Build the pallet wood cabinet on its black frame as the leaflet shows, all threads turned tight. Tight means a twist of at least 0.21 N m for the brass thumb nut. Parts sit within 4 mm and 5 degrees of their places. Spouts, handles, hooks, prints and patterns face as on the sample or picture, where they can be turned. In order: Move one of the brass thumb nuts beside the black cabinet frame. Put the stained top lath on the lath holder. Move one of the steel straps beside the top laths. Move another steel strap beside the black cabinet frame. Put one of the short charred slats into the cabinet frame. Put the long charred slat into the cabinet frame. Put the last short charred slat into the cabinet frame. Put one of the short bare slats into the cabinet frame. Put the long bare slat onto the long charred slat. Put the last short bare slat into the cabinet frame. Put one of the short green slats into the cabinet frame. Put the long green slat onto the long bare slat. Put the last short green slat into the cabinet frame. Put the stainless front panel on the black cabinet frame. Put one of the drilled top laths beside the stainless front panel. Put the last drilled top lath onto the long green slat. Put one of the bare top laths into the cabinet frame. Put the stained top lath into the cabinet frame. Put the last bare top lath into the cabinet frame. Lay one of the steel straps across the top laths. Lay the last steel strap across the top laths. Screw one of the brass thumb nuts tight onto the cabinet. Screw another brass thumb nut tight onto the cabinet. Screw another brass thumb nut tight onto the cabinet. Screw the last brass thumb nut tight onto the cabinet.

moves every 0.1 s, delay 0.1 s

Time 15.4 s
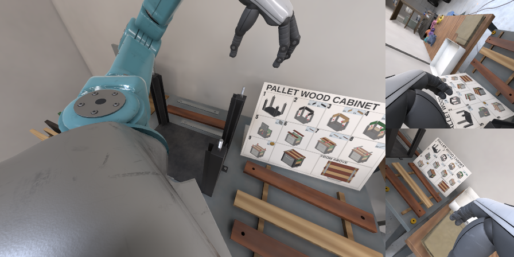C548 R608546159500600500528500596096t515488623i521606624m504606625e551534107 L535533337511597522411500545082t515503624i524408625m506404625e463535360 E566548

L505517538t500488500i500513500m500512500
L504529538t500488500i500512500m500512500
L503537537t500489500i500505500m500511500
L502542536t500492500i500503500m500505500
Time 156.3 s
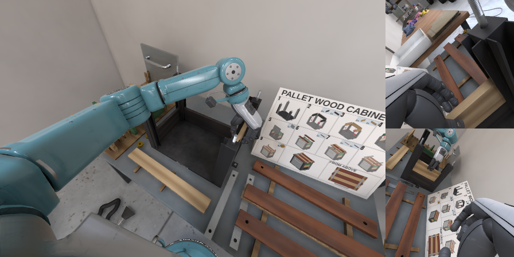C548 R641556257500600500452500588019t517523606i517571607m506544574e624535181 L539597326492600503416492554022t515472624i524434626m507435625e457559322 E520549

L498482500i500499500
L489476500500497500500
L478473500500494500500
L464473501500490499500
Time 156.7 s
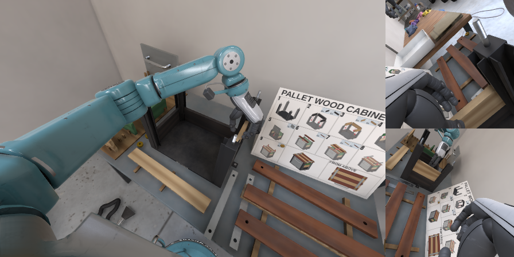C548 R641556257500600500452500588019t517523606i517571607m506544574e623535181 L536589326492600503415492552025t515473624i524433626m507433625e455557323 E520549

L454475501500487499500e448493504
L449478501499485500500e445492501
L447481500499485500500
L446486500499485500500
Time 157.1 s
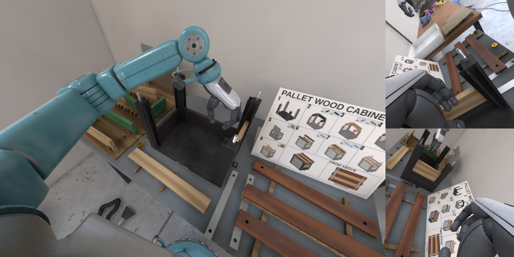C548 R641556257500600500452500588019t517523606i517571607m506544574e624535181 L516578327493600502406493534025t515473624i524433626m507433625e435553325 E520549

L445489501499485499500
L445494502499485499500
L445498502500485500500
L445500502500486500500
